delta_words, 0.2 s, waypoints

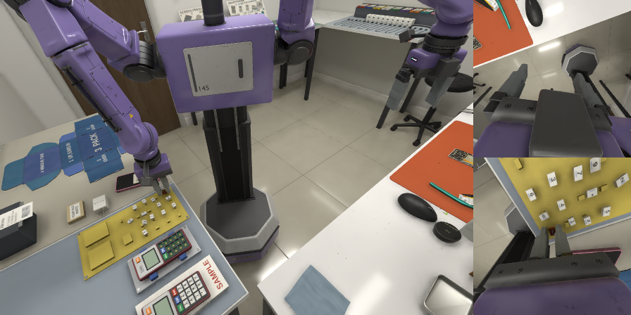R -277 535 455, 0 100 0, -92 0 -39, 16. L 425 302 507, 0 100 0, -99 0 -11, 94. Base. Camera 559, -5 67 74, 100 7 0

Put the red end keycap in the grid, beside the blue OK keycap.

R near 1 close 9 L right 0
